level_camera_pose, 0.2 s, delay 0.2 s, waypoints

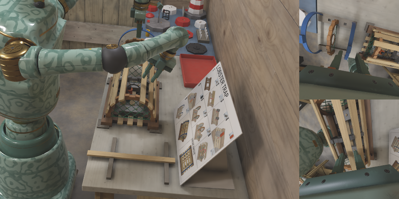R 71 778 1182, -41 91 3, 91 41 -4, 29. L 21 735 1483, 0 100 0, -3 0 -100, 40. Base. Camera 956, 6 60 80, 100 -9 0
R518694546459591503591541496029 L505684621500600500497500400040 B500500500

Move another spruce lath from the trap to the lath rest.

R517697546459591502591541498029 L505684621500600500498500400040
